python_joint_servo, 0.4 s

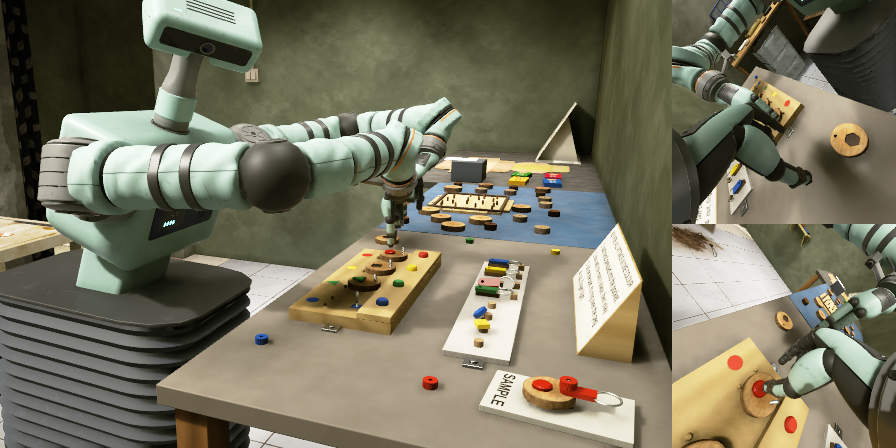R joints 112 27 -72 82 126 -68 -6, 499 151 850, 0 -1 -100, -17 99 -1, 18, tips 14 18 106, 13 61 106, 5 36 63. L joints 80 89 -47 101 162 -99 -36, 503 278 883, 0 0 -100, 18 98 0, 42, tips 13 -2 105, 13 -77 105, 5 -37 63. Torso joints 90. Base. Camera 776 -846 1118, -35 91 -23, 93 37 1
right.servo_j([1.961, 0.468, -1.260, 1.433, 2.198, -1.195, -0.097])
right.gripper.move(0.018)
right.move_thumb(0.014, 0.018, 0.106)
right.move_index(0.013, 0.061, 0.106)
right.move_middle(0.005, 0.036, 0.063)
left.servo_j([1.396, 1.547, -0.815, 1.757, 2.820, -1.726, -0.636])
left.gripper.move(0.042)
left.move_thumb(0.013, -0.002, 0.105)
left.move_index(0.013, -0.077, 0.105)
left.move_middle(0.005, -0.037, 0.063)
torso.move(0.090)
base.move(0.000, 0.000, 0.000)

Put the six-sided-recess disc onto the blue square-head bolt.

right.servo_j([1.966, 0.471, -1.253, 1.433, 2.206, -1.200, -0.095])
right.move_thumb(0.013, 0.018, 0.105)
right.move_middle(0.005, 0.036, 0.062)
left.servo_j([1.394, 1.546, -0.816, 1.757, 2.819, -1.725, -0.637])
left.move_thumb(0.013, -0.002, 0.104)
